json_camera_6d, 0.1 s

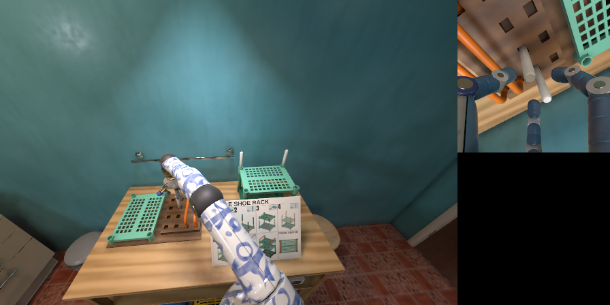R -297 222 849, -12 72 68, -56 -61 56, 50, tips 0 -33 146, 28 17 147, -28 17 147. Base. Camera 826, 0 -83 -56
{"arm": {"position": [-0.297, 0.222, 0.849], "rotation": [-0.818, 0.313, -0.482, -0.561, -0.614, 0.555], "gripper": 0.050, "thumb": [0.000, -0.033, 0.146], "index": [0.028, 0.017, 0.147], "middle": [-0.028, 0.017, 0.147]}, "base": [0.000, 0.000, 0.000]}

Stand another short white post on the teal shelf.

{"arm": {"position": [-0.296, 0.231, 0.856], "rotation": [-0.819, 0.312, -0.482, -0.561, -0.614, 0.555], "gripper": 0.047, "thumb": [0.000, -0.031, 0.146], "index": [0.026, 0.015, 0.147], "middle": [-0.026, 0.015, 0.147]}, "base": [0.000, 0.000, 0.000]}
